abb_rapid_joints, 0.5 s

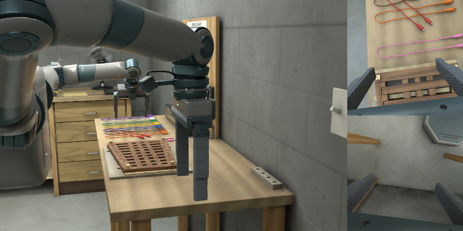R joints -12 120 18 123 -62 78 -142, 429 -422 264, 0 0 -100, 0 100 0, 128. L joints 116 90 -112 96 -120 97 94, 446 794 169, 0 50 -86, 100 0 0, 128. Torso joints 711. Base. Camera 235 -1193 550, 20 96 -19, 98 -21 -1
T_ROB_R: MoveAbsJ [-11.6,120.5,17.8,122.9,-62.3,77.5,-142.3], vmax, fine, tool0;
T_ROB_R: g_MoveTo 128.0;
T_ROB_L: MoveAbsJ [116.1,89.5,-111.9,95.8,-119.6,96.6,93.6], vmax, fine, tool0;
T_ROB_L: g_MoveTo 127.5;
Set_torso [710.5];
Set_base [0.0,0.0,0.0];

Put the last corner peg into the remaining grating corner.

Stop;
